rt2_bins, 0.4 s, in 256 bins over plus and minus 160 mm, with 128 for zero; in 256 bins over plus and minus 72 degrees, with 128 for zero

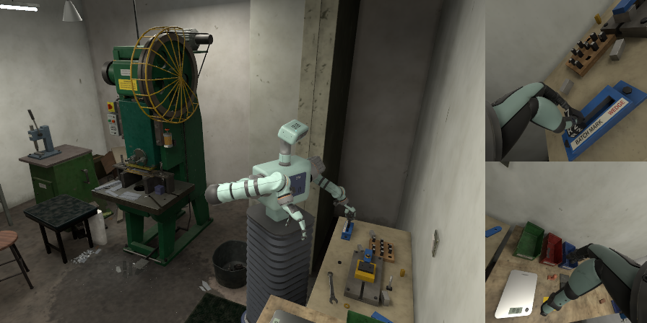R 430 -317 1374, 1 0 -100, 100 0 1, 81, tips 13 -10 103, 18 89 104, 3 90 105. L 79 530 952, 0 0 -100, -85 -52 0, 4, tips 13 -28 104, 14 -52 105, 5 -38 53. Base. Camera 1184 -1066 2083, -78 51 -37, 55 83 0

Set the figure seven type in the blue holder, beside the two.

0 128 128 128 128 128 128 0 128 128 128 128 128 128 128 128 128 127 128 107 130 128 130 255 128 128 128 128 128 128 128 128 128 128 128 128
